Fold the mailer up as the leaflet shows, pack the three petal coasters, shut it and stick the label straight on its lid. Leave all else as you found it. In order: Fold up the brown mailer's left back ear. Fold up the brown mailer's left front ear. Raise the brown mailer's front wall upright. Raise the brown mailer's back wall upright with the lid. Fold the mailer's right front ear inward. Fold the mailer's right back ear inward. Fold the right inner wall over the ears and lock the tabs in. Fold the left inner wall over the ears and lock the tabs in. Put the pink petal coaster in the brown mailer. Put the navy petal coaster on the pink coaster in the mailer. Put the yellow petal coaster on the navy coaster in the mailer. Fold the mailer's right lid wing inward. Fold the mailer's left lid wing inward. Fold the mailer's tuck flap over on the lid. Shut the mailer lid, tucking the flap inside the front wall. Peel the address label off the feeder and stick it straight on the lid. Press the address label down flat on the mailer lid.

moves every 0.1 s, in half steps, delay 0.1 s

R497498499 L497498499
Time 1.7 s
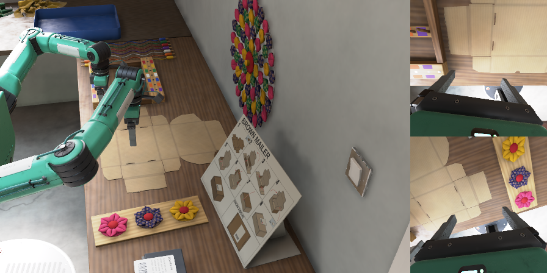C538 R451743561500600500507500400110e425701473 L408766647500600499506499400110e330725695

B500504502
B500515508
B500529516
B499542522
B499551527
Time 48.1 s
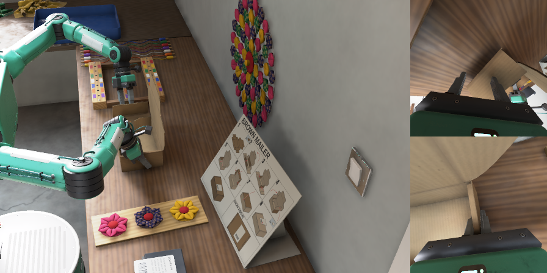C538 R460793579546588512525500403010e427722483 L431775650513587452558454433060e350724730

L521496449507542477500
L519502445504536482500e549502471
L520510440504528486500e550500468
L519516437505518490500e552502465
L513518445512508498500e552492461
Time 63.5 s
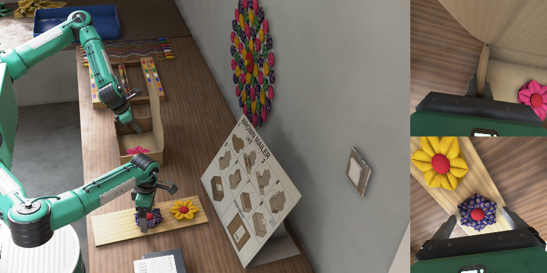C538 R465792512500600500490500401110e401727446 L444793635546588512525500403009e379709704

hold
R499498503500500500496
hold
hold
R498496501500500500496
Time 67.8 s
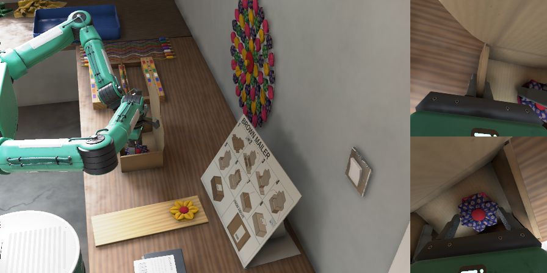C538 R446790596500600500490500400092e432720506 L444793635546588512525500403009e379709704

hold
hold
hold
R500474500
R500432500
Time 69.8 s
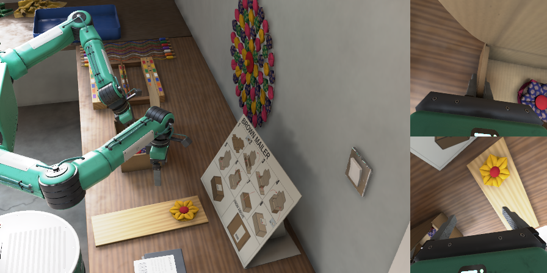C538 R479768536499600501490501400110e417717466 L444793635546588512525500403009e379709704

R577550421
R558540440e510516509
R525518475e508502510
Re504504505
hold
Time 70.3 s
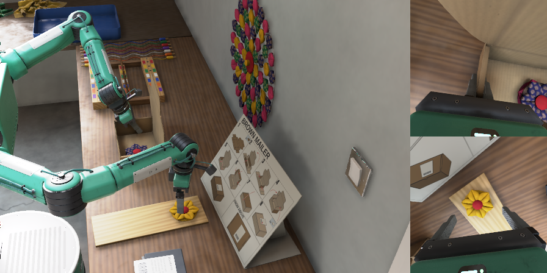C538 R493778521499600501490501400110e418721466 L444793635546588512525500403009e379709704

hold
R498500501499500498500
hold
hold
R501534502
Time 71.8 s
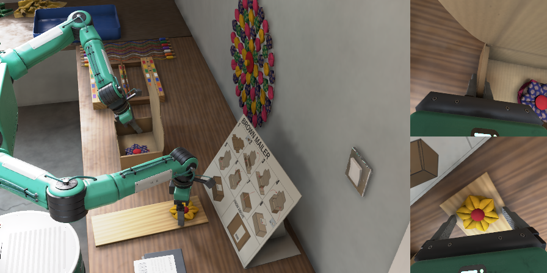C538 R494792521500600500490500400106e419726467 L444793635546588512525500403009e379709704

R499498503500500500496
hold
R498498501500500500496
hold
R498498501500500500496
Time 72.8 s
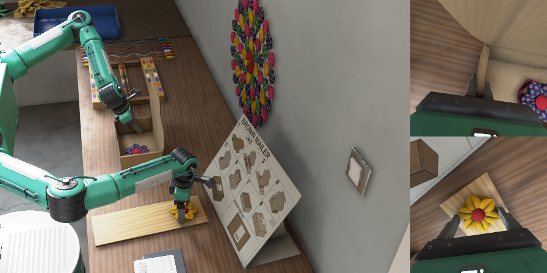C538 R494792521500600501490501400092e419727467 L444793635546588512525500403009e379709704

R499498503499500498496
R498492501
R496462501
R492432507
R476422527
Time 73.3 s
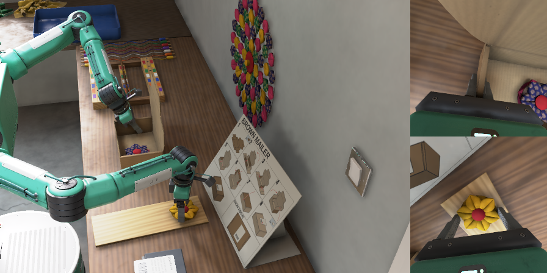C538 R494787521501600500490500400092e418724466 L444793635546588512525500403009e379709704

R459426546e498466505
R443434562e498466507
R432442572501500502500e501472510
R424454575e501476510
R420464574
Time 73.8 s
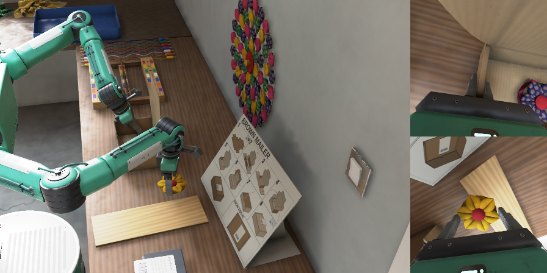C538 R477768538501600500490500400092e417715467 L444793635546588512525500403009e379709704

R416478575
R415490578
R422498586e519488536
R434500592e524480553
R450498602
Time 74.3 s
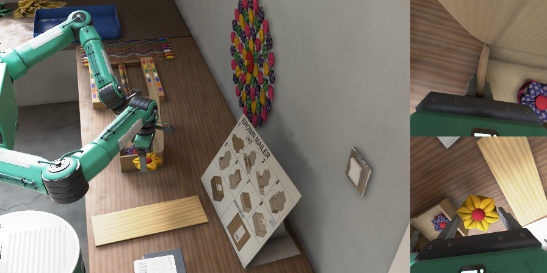C538 R458765557500600500490500400092e420711475 L444793635546588512525500403009e379709704

R463498610
R469500614
R472502611e531492597
R478512596e523496587
R482526576e519510568
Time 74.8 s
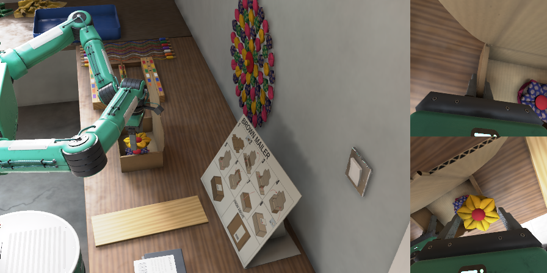C538 R448766587500600500490500400092e428708499 L444793635546588512525500403009e379709704

R488548544e515522544
R494564519e512530521
R498568505e510534509
R498560501
R497546499
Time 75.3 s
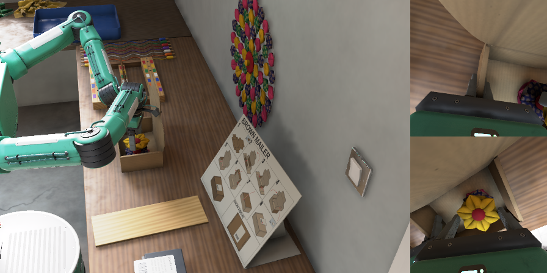C538 R446781596500600500490500400092e431715506 L444793635546588512525500403009e379709704

R499532498
R499518498
hold
hold
hold
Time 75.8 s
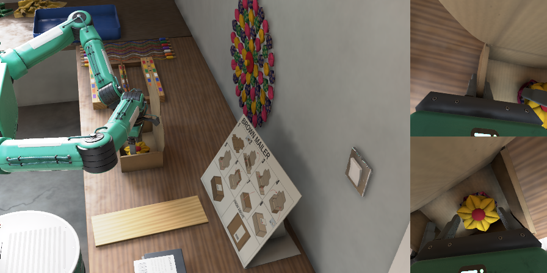C538 R446787596500600500490500400092e432718506 L444793635546588512525500403009e379709704

hold
hold
R499500498
hold
hold
R497500499500500500513
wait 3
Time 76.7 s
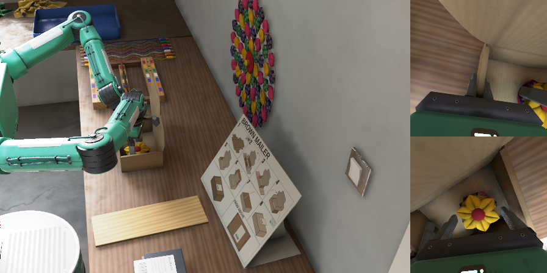C538 R446788596500600500490500400105e432718505 L444793635546588512525500403009e379709704

R500474500
R499430498500502500500
R503406484504506501500e487460475
R507410459510514505500e481466445
R512422435517524507500
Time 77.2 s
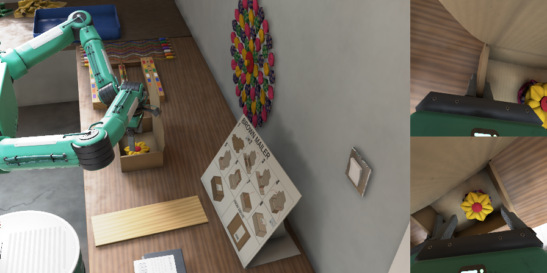C538 R448768590498600506482505402105e429711499 L444793635546588512525500403009e379709704

R516432412522532509500
R512452424520526508500
R507478464
R501494496500502500500
hold
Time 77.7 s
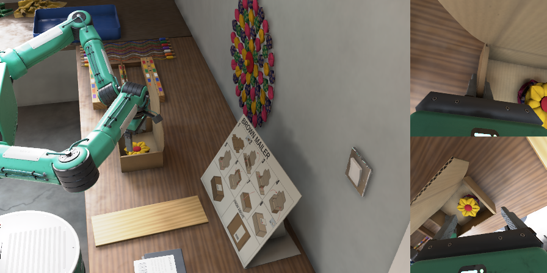C538 R450760577496598517468515407105e423711480 L444793635546588512525500403009e379709704

hold
R498500501500500500500
hold
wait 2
R509492482508522512462
R519486462519546523500e479516452
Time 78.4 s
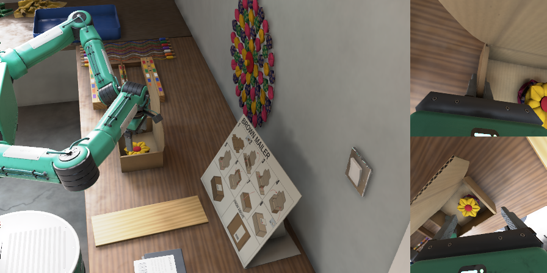C538 R451760576493598520461515409097e423712479 L444793635546588512525500403009e379709704

R522484452522554526500
R522484452519552525500 L500504500502500493500
R522484454520552527500
R526484457520552527500
R539488466519546523500
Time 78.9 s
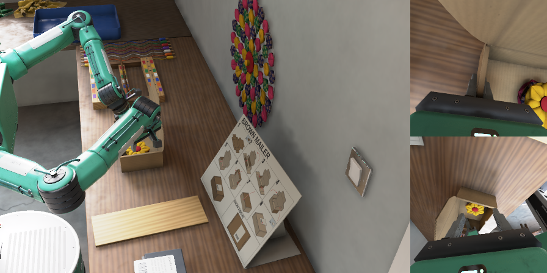C538 R458756563485589544418514444067e415718463 L444793635546588512525500403009e379709704

R553492476516540522500
R575498489513532521500e514508516
R594504502512524517500
R602508514511518513500
R598510521510514511500
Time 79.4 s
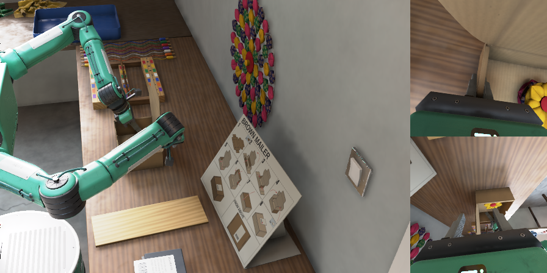C538 R480756561484579559404503471067e419722468 L444793635546588512525500403009e379709704

R568512538506510506500
R531512553e529504555
R492508551500502500500e514500529
R463504540e501498502
R443504519e488496477
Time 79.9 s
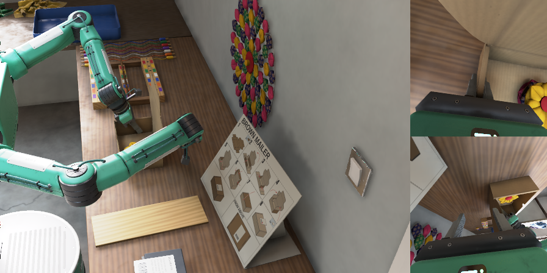C538 R486759572484576562403500476067e424723478 L444793635546588512525500403009e379709704

R432500506
R429500514
R433498533
R452492552
R472488567
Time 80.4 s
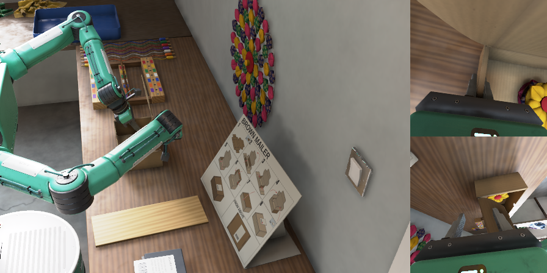C538 R471759578485577562403500476066e421722472 L444792635547587511525499403009e379709705

R493486572
R508486567e526488557
R508492542
R501496515
hold
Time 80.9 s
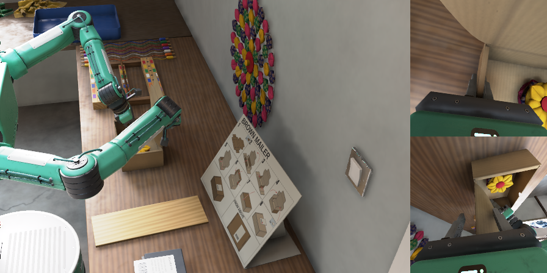C538 R471757591484577562403500475067e426720482 L444793635546588512526500403009e379709704

hold
R497498499500500500460
R496498499500500500460
R494498500502500499460
R494498500502500499463
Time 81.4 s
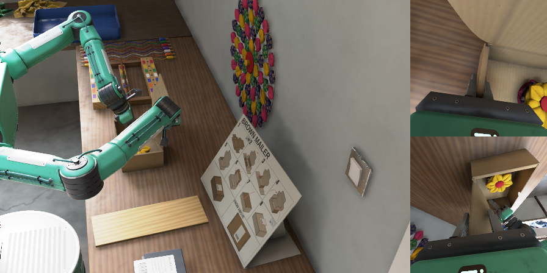C538 R470756591484576562403500475026e425720481 L444793635546588512526500403009e379709704

R495500498
R495500498
R494500500
R494500500
hold
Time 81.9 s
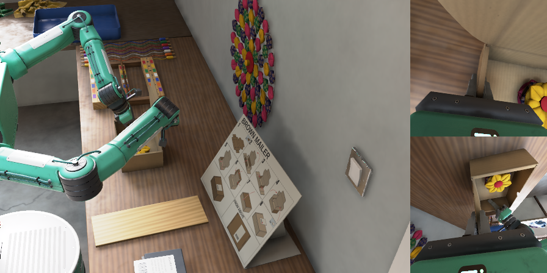C538 R469756591484576563403500475008e425720480 L444793635546588512525500403009e379709704

hold
hold
L499498496502500495540
L496486493501498497540
L489448493496494508540
L482412496489488518529e479458505
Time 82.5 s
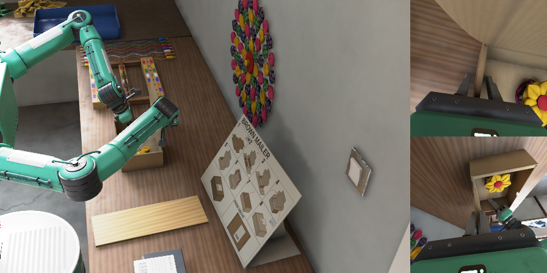C538 R469756591484576563403500475008e425720480 L443788634543589512527500404055e378707704

L479404501483482525500e474460511
L480416509479476524500e474478517
L480438522472466524500e471494527
L481456532467456522500
L483464537465450520500
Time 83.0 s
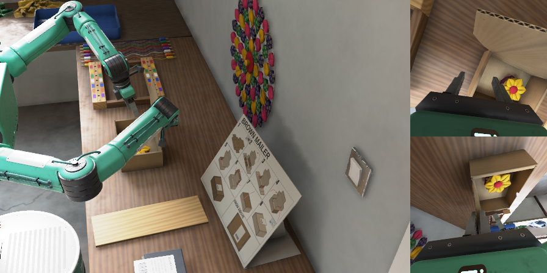C538 R469756591484576563403500475007e425720480 L438768637521598498554487417066e369701711

L484468539465448520500
L484470539465448520500
L490472539465448520500e459518540
L505474540465448520500
L526478540465448520500
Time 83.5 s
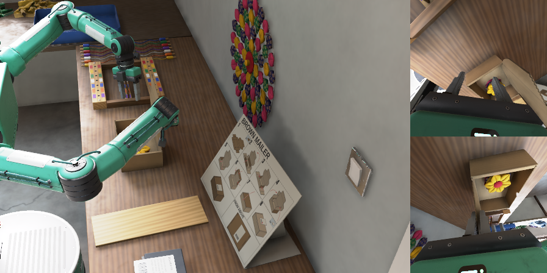C538 R469756591484576563403500475007e425720480 L436760648509595472589480460066e358707722

L550486542463450521500
L571490541462450519500
L586494541462450519500e526530491
L593498536464452519500e536526481
L584502516471460514500
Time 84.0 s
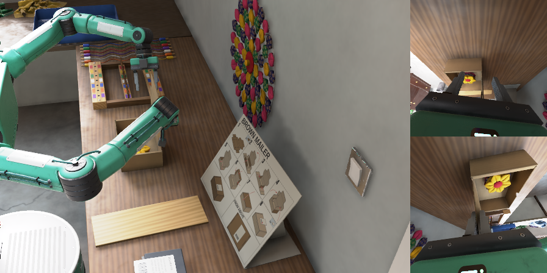C538 R469756591484576563403500475007e425720480 L456757660512582443599494512066e362715722

L567506492480472509500
L538508464491486505500
L507510447
L470504449
L443500458e471492520
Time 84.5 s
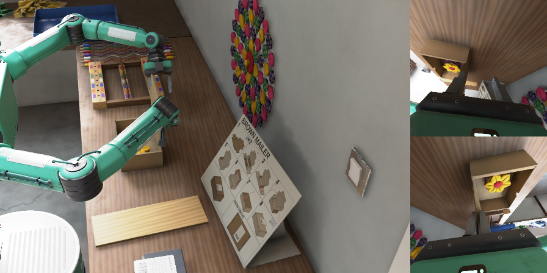C538 R469756591484576563403500475008e425720480 L463759651515577438597501525065e367718718

L438496456499500498500e472484518
L450496445
L476494434
L501490428
L525484430
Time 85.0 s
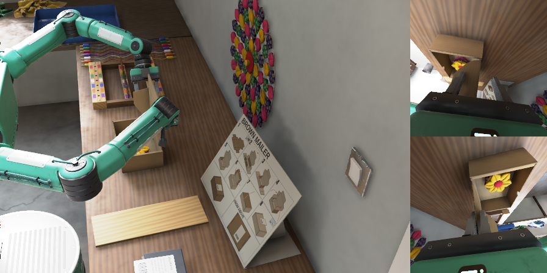C538 R469756591483576563403500474008e425720480 L455758634516577438597500525066e366714718

L538484443
L527492468
L509496489
hold
hold
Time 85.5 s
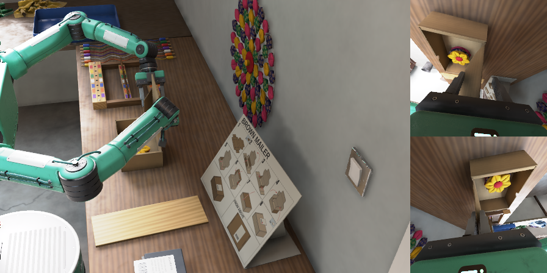C538 R469756591484576563403500475007e425720480 L460757628516577438597501525066e373713712

hold
L496498501499500498460
L496498499500500500460
L494498500500498500460
L493498498500498500475
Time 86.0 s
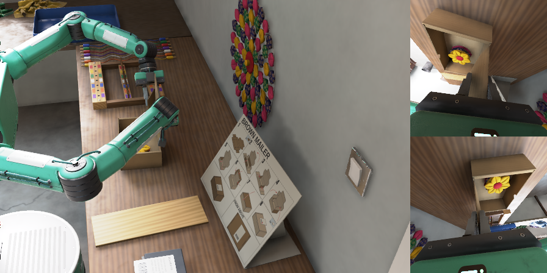C538 R469756591484576563403500475008e425720480 L459757628516577438597500525009e372713713

L493500498
L495500498
L495500498
L493500498500500500497e501496497
hold
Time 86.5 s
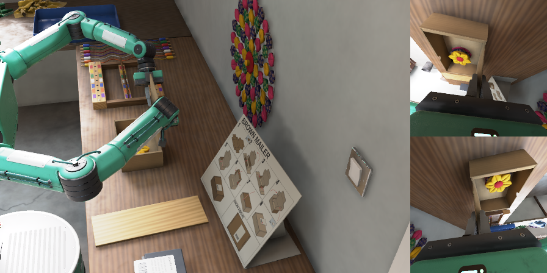C538 R469756591483576563403500474008e425720480 L458757628515577438597500525007e372712713

hold
L497500499500498500500
hold
R500498500500502500540
R500498500500502500540
R498498501500502500528
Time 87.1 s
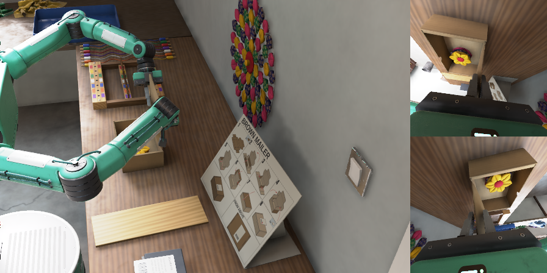C538 R469757591484576563403500475050e425720480 L458757628516577438597500525007e371712713

hold
R498496494
R506488468 L499502498
R516476442499498498500 L497504499
R528464433496498499500 L497504499
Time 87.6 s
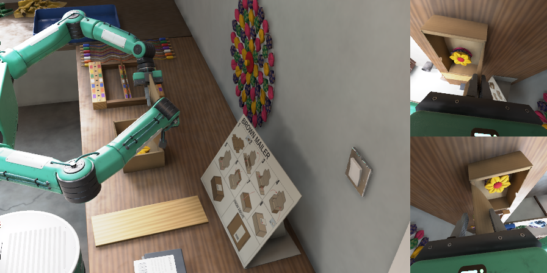C538 R472753582484577562403500474050e423720476 L458757628516577438597500525007e371712713

R537456441493498498500e496478499
R550442462486498496500
R555434488482498496500
R543440538479500494500
R523452581477500493500
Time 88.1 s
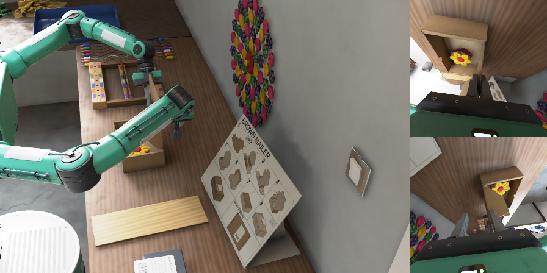C538 R484739578485584552404500473050e426710487 L458757628516577438597500525007e371712713

R504464604479500494500e520452622
R488470612485500494500e512460614
R473474613492500494500e507472601
R460476613495500498500e503480594
R456476612497500499500e498480594
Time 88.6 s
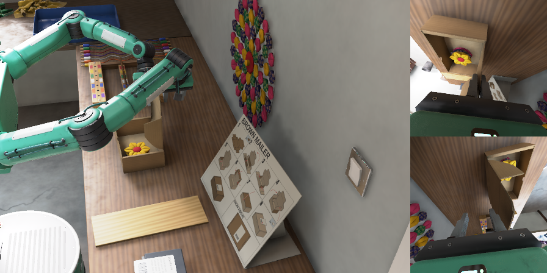C538 R479731608488591541404500473050e428700515 L458757628516577438597500525007e371712713

R455480602497500499500
R454488556
R452494508
R454500484501502502500
R454506484
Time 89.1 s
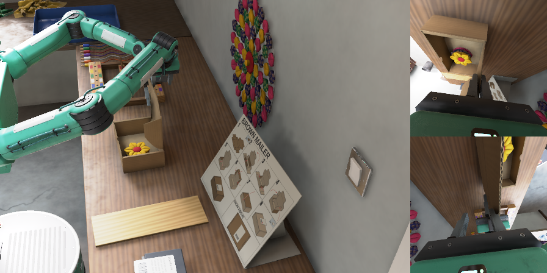C538 R467729621489591539404500474049e427697521 L457757628516577438597500525007e371712713

R456516488498500507500
R458524487496498514500e504510488
R463534490496498518500e507516496
R470542491496498518500e510526499 L505502502501496502506
R476546491495498516500e511528502
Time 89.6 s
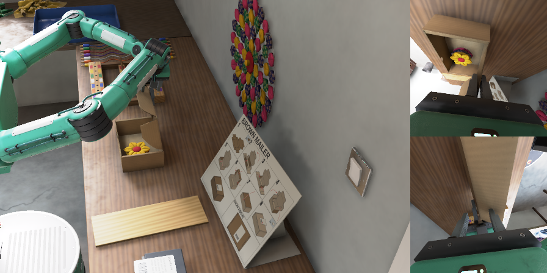C538 R457737619478590537404488474049e428699516 L457757628517577438597499525009e371712713

R485546493496500512500
R492532494496500508500
hold
hold
hold
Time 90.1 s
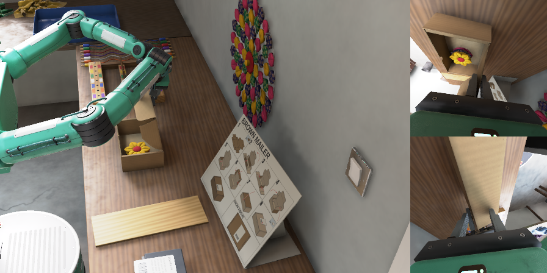C538 R456741618474590535405483474050e429702516 L458757628516577438597500525009e371712713

L497498499500500500500
hold
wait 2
L499498498501500502540
L499498498501498502540
L499498498500498500540
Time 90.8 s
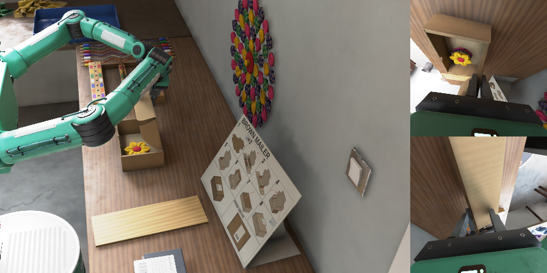C538 R456741618474590535405482474050e429702516 L458757628516577438597499524023e371712713

L497498499500500500540
L497498499500500500540
L499498498500500500527
hold
hold
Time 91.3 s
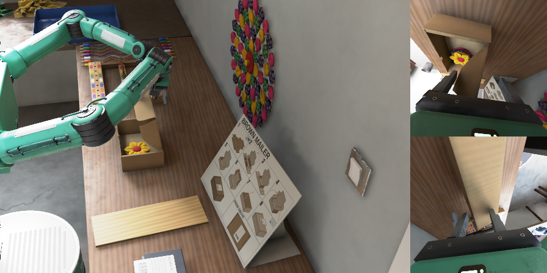C538 R456741618474590535405482474050e429702516 L458757628516577438597499525100e371712713

L496498514498498501500
L490494546499498503500
L482496570
L468506566e456510538
L450522547500502500500
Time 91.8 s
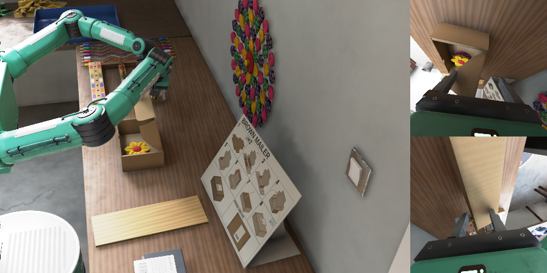C538 R456741618474590535405482474050e429702516 L455757638516577438597500526100e364714720

R499504498 L433546514502506499500
L432564485
L450564464500502500500
L471550459
L487526475e511506494
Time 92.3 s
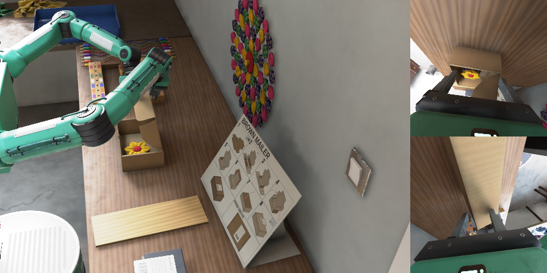C538 R456741618474590535405482474050e429702516 L440771637515577437597500523100e357720726

Le507500496
L499498498
hold
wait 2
L499496498
hold
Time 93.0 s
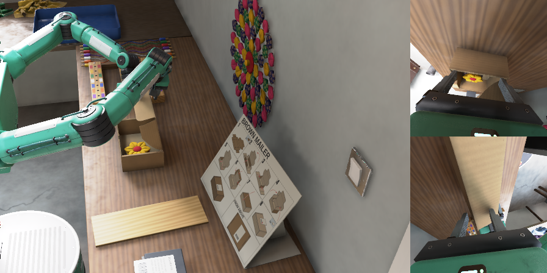C538 R456741618474590535405482474050e429702516 L439773635515577438597500523100e358719725

hold
hold
L499512498500502500500
L501526497
L503530497
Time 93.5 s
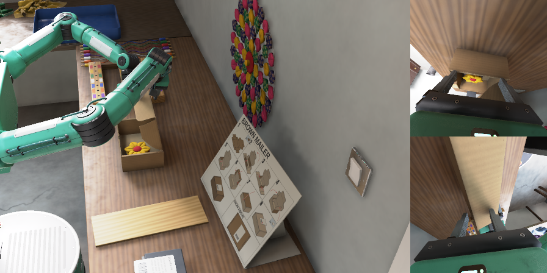C538 R456741618474590535405482474050e429702516 L440777635514577437598500522100e359721725

R497506497 L502528499
R480520492502504499500 L500522500
R463536485502508499500
R458546483499506498500
R461548484501502496500
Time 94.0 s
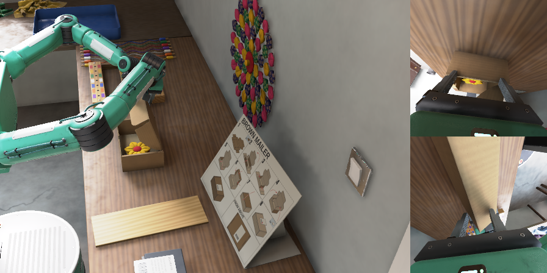C538 R449747616476590536404483478050e429703510 L440777635514575436598500522100e359723725

R464548487503500484500
R466548488504500475500
R471546491507500470500e488484466
R476544491506500468500e487480473
R480538492506500468500 Le510496492
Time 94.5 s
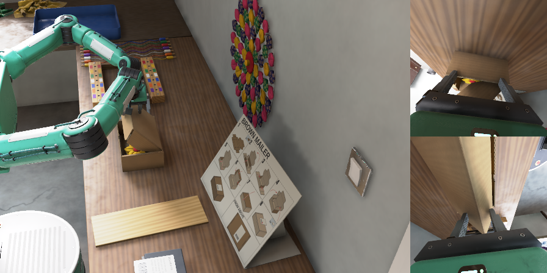C538 R440758614497591541403507478051e426701500 L440777635514575436598500522100e359723725

R483538493506500468500
R485536494507500470500e489476493
R483536499506498475500e471428520
R468536511503492484500e437358574
R480526505499494490500e398322617
